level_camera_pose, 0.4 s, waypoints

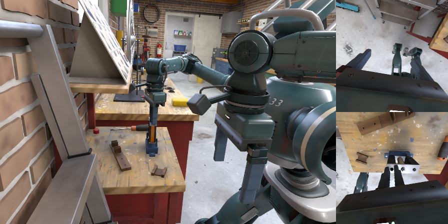R -39 301 786, 0 100 0, -38 0 92, 13. L 128 217 329, 0 100 0, -13 0 99, 110. Base. Camera 444, 2 32 95, 100 -6 0
R490575446500600500462500592013 L532554332500600500487500599110 B500500500

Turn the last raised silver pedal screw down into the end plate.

R490575446500600500515500599000
